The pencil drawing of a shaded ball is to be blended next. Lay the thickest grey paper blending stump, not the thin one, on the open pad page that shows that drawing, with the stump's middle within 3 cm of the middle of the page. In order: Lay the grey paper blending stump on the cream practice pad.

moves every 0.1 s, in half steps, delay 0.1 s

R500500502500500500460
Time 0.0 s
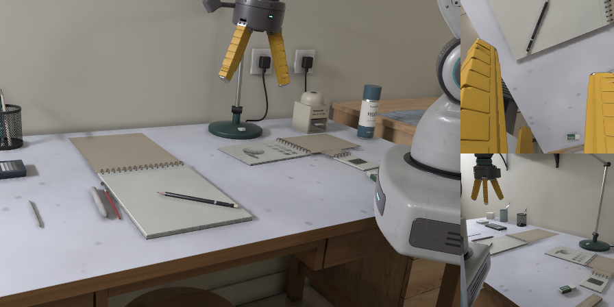C518 R510536474491600503460493591101e568440453

R492512500502498504460
R480528498504494510460
R460546494506490514500
R442558492508484518460
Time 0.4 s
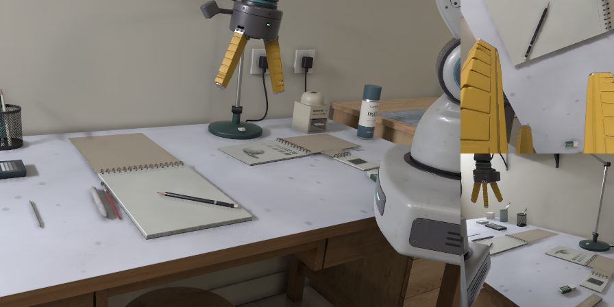C518 R507540474486599505457489590097e567440453

R430562490508480518460
R422560490508480518460
R416556488508478514460
R414552486506478510460
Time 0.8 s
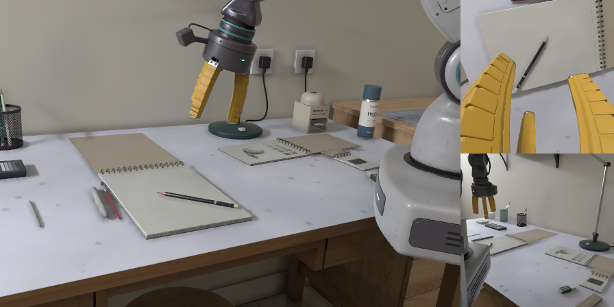C518 R491553472473596508447478582065e554446455

R412550486506478506467
R412548486506480504500
R412550484504480504500
R414552484504480502500
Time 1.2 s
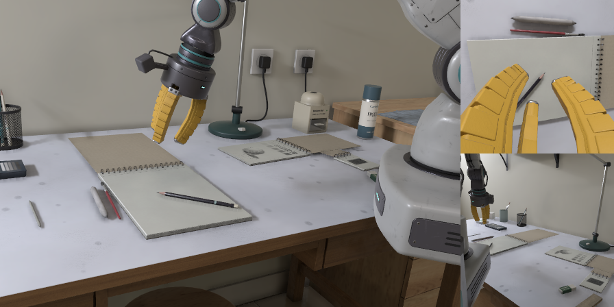C518 R472565468468595507435473571031e539458455

R422558484504482500500
R432562486502486498500
R446558488502488498500
R464546492502492498500
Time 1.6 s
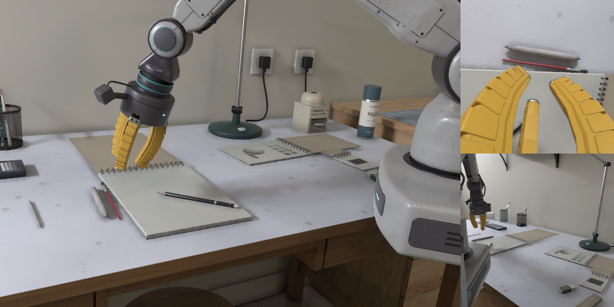C518 R455578465469595505426473562030e525474454

R482528496500496500500
R494510498
R500500500
hold
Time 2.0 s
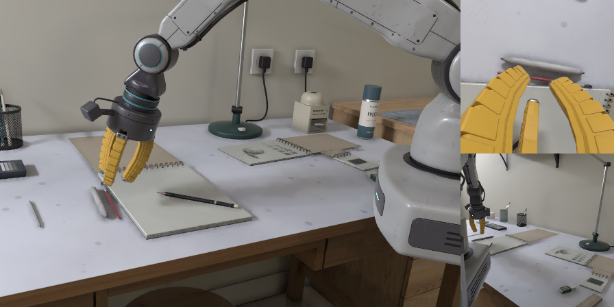C518 R452583464470595505424473560030e521482454

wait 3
R502498502
hold
hold
R500502502500500498500
R494514502498500494500
R486526502498498486500
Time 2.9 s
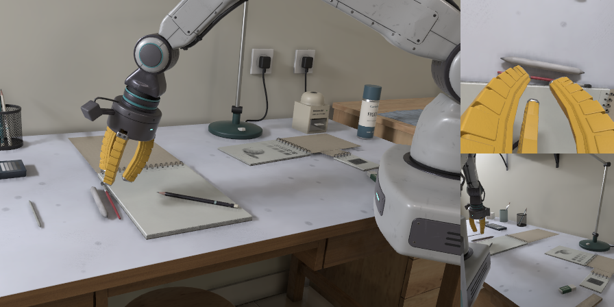C518 R452583464470595505424473560030e521482454

R480532502498498482500
R480534500496498480500
R482530498498498484500
R482526496498498488500
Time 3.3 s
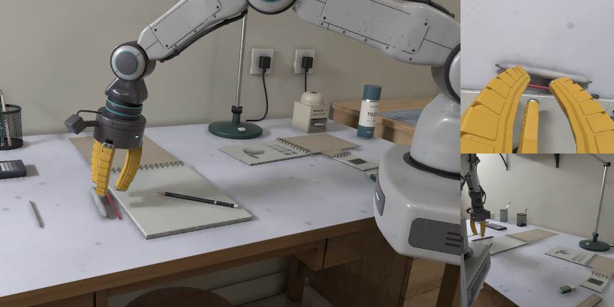C518 R448590464483598503421484559030e515496454

R484520494
R486518494
R486514496500498502500
R486514496
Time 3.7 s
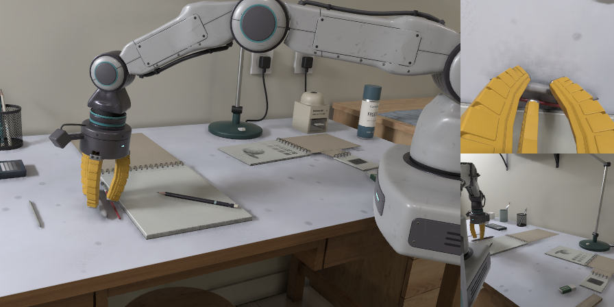C518 R444595463488599502420489558030e513509454

R486512496500498500500
R490512496
R494508498
hold
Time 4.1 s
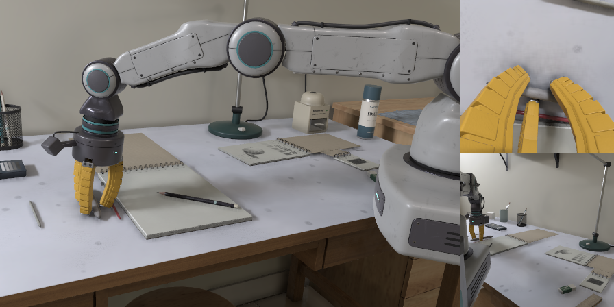C518 R442597462489599502419490557030e512519453

R498506498500500502485
hold
hold
hold
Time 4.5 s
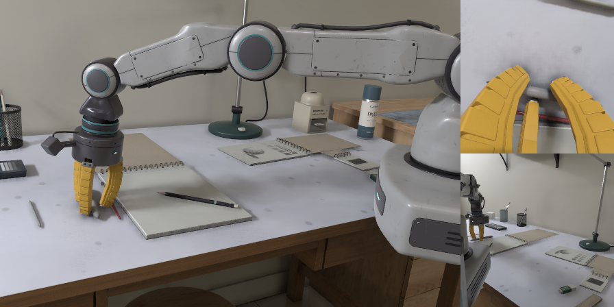C518 R442598462488599502419490557030e512520453

hold
hold
hold
R500504500
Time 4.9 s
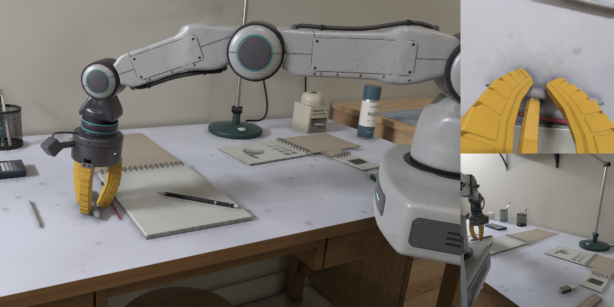C518 R441598462488599502419489557020e512520453

R500504500500500500495
hold
hold
hold
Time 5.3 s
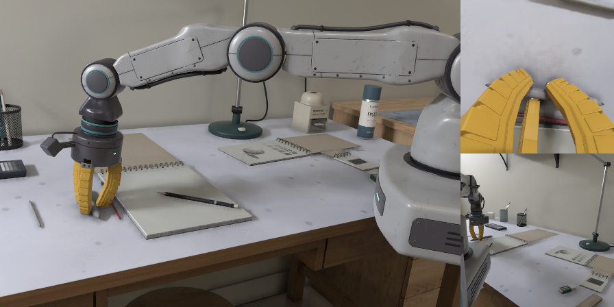C518 R441598461488599502419489557020e512520453

hold
R500486502500500502500
R502468502500498504500
R504456506502494512500
R508458510504492518500
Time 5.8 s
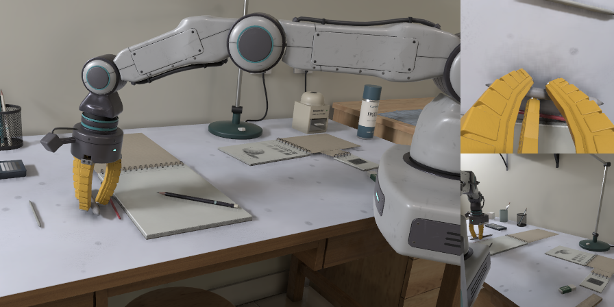C518 R441595461487599502418488557019e512514453

R510462514504492518500
R514468518506492516500
R512478514504494512500
R506490506
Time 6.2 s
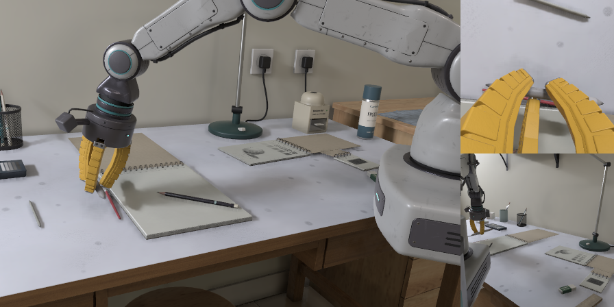C518 R443587464474596504418475551019e516494454

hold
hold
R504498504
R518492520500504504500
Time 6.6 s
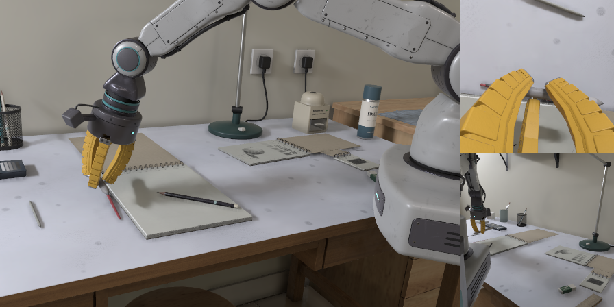C518 R443586465471596504418473550019e517492454

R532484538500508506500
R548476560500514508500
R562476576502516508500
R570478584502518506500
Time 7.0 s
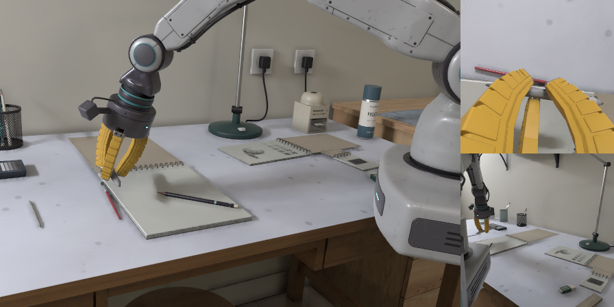C518 R450583473468594507422469555019e521484458

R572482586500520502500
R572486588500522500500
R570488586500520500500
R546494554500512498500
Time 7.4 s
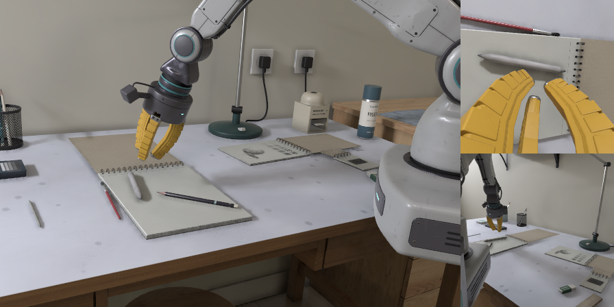C518 R465579491466593513432467565017e529474467

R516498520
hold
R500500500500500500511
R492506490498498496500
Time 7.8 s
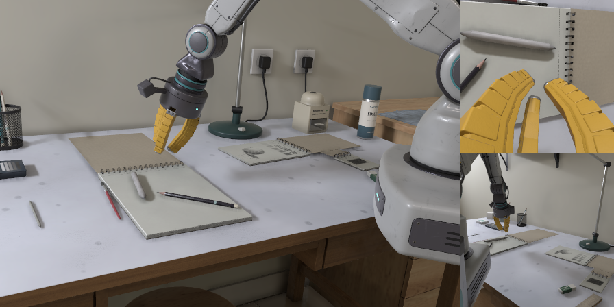C518 R470578497468594514435467569017e531472471

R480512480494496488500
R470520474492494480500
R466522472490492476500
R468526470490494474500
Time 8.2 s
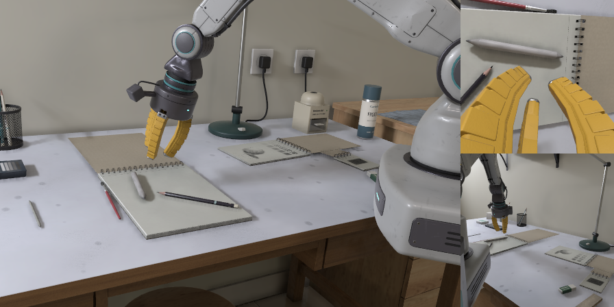C518 R466580494475596510431475568030e527477469

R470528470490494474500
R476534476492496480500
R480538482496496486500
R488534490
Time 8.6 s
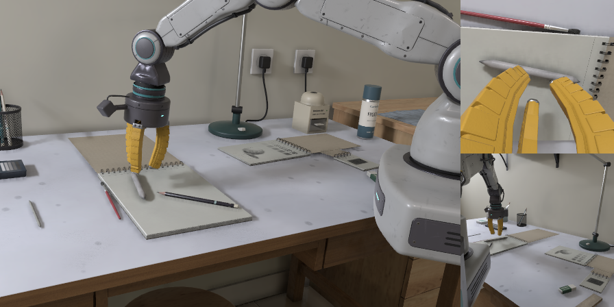C518 R460587488493600502425494566030e519494468

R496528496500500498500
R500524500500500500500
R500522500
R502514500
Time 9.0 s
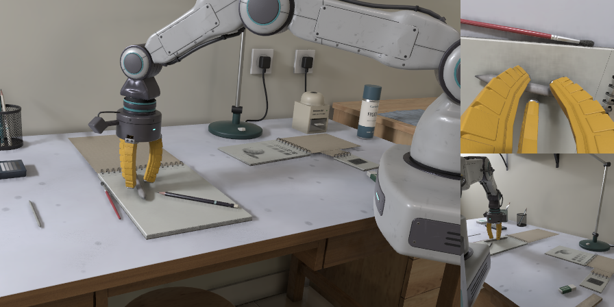C518 R458594486497600501424497565030e517503467

hold
hold
R500500502500500500486
hold
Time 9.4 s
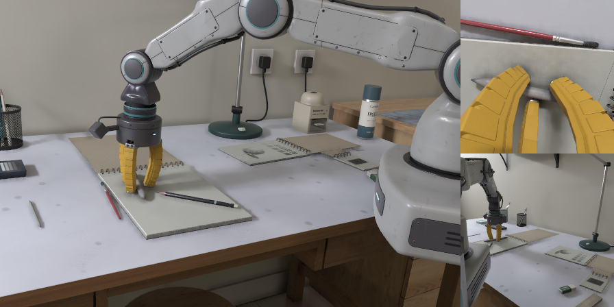C518 R458596486497600501424497565030e517504467

hold
hold
hold
hold
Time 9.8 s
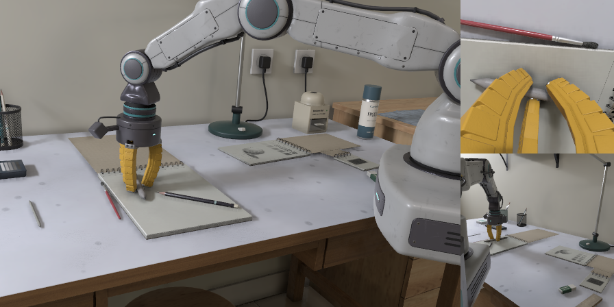C518 R458596486497600501424497565021e517505468

hold
R502500500500500500496
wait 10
R502484500500500502500
R502466502502502504500
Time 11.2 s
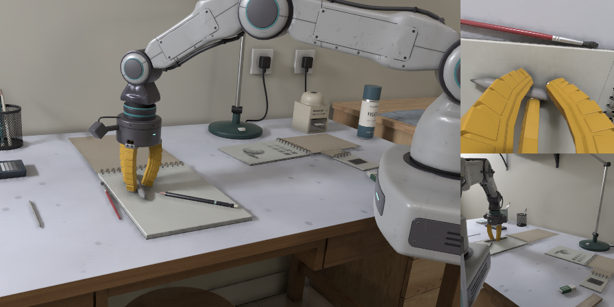C518 R458596486497600501424497565020e517504468

R504452506504504514500
R508454512506504520500
R512460516506504520500
R514470516506504516500
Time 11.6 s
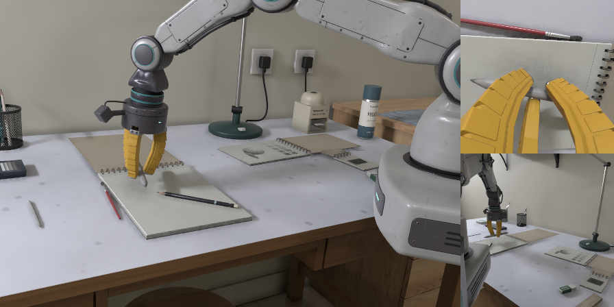C518 R459587487488599504426488567020e520491467

R510484510
R504494504500502502500
hold
R500500502500500500500
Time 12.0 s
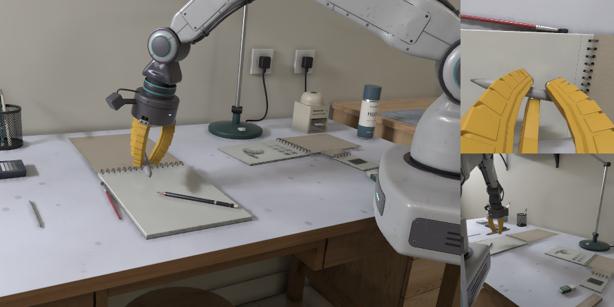C518 R461583489480598507429481568020e523484468

R504498504
R516494518502504504500
R530486534504508510500
R546480554506514514500
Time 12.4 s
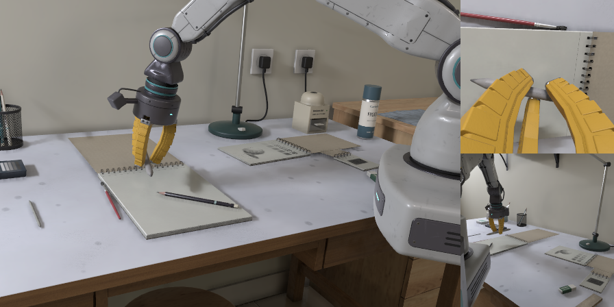C518 R462583491479598508430480569020e524483468

R558480570506518514500
R564484580506520512500
R568486582506520508500
R570488582502522504500
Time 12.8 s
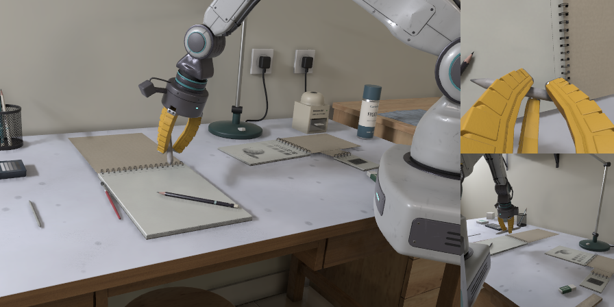C518 R473579505471594515442470576020e532474475

R572492584500522502500
R572496584500522500500
R570498584500522500500
R570498584500522500500
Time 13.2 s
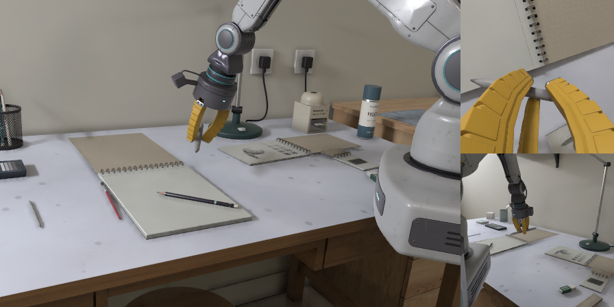C518 R488577522472594521456468584020e541470484

R572500584500522500500
R572502582500522500500
R572506582500522500500
R572508582500522498500
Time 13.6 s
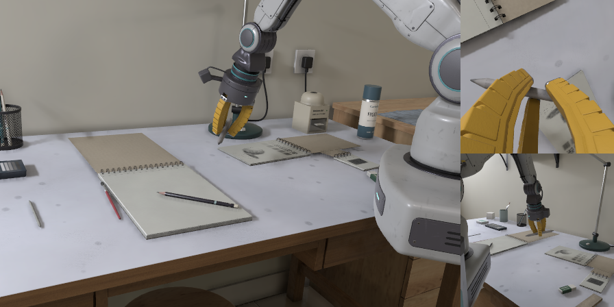C518 R503577540476594525471468590020e548470493

R570512580496522496500
R568516578490520492500
R566522574482518488500
R556528562476516486500
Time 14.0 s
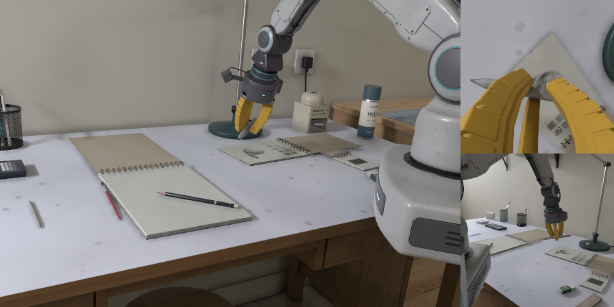C518 R518580558483595525485473595020e555476503

R546534548474512486500
R532538532478508486500
R520538520482506490500
R510538510490502494500
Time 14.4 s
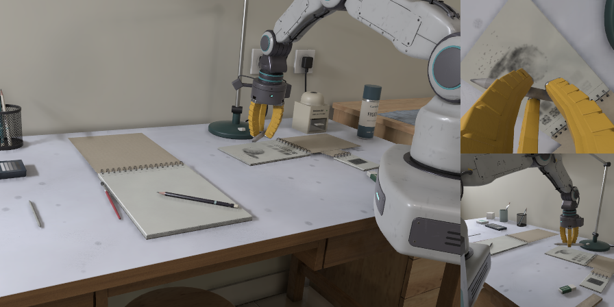C518 R528587569496600508492492599020e558493513

R502538502
R498530498500500500500
R498520500
R498510500
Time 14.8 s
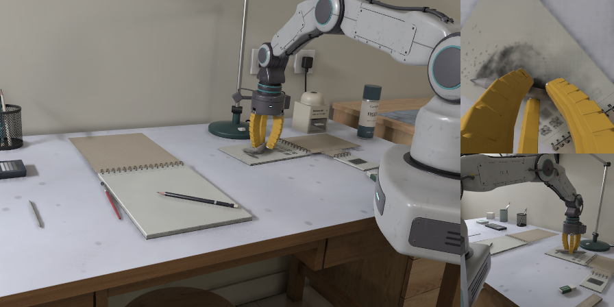C518 R529595570498600503493497600020e557503516

hold
hold
R500500498500500500510
R500500498500500500509
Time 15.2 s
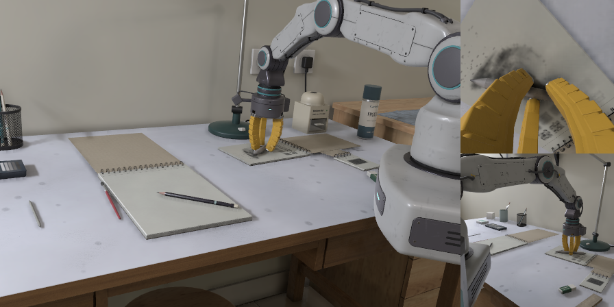C518 R529596570498600503493497600020e557504516

hold
hold
R500500500
hold
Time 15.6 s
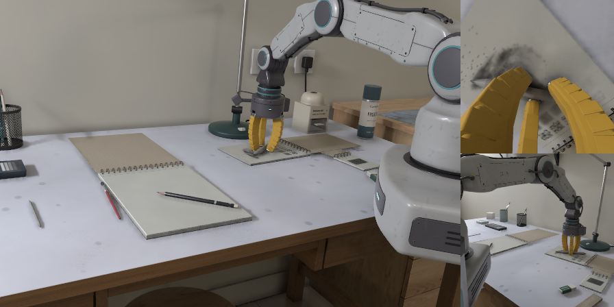C518 R529596570498600503493497600029e557504516

R500490498502500500507
R502470496504500502500
R504450494510500506537
R506440488518500510500
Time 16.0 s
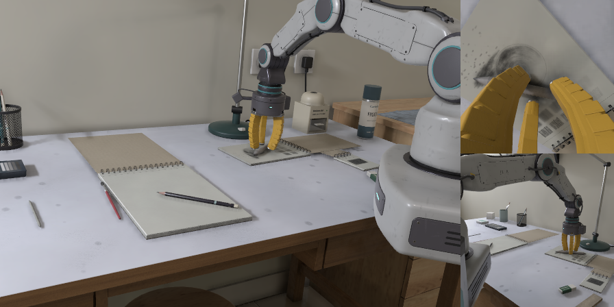C518 R529594570498600504493496600030e558500516

R510434478524500512540
R516432468526500514534
R518436462524500512500
R518448462518500508500
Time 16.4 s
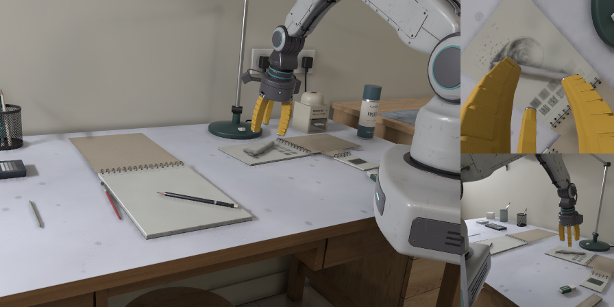C518 R531580566489597521495478597061e562477508

R514466470510500506500
R508484486504500502500
hold
R500502500
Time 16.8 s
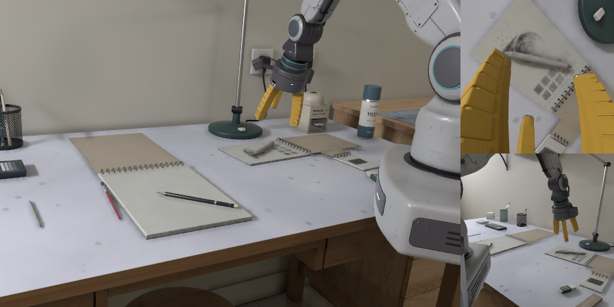C518 R535571560484594531496468595079e565466501

hold
hold
hold
R498500500
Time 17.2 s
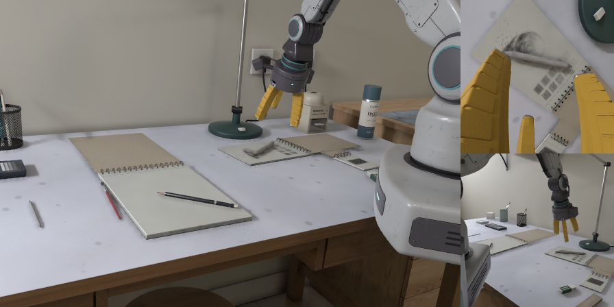C518 R535571560484594530496469595079e565466501

hold
hold
hold
hold
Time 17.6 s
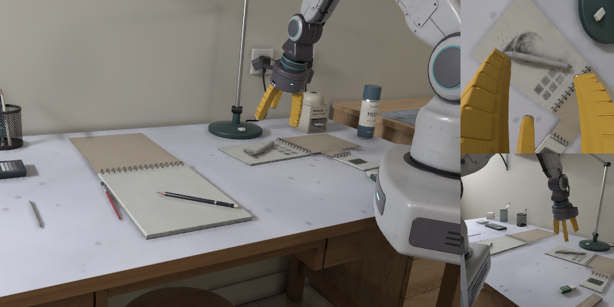C518 R534571560484594530496469595079e565466501

hold
hold
hold
hold
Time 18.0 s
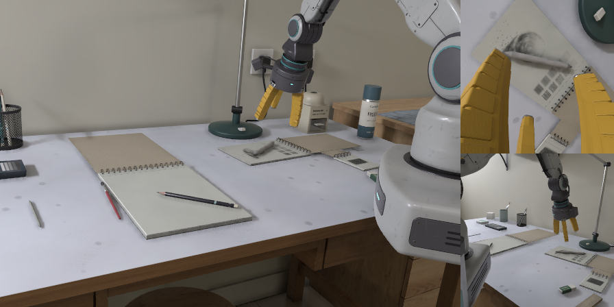C518 R534571560484594530496469595079e565466501

done
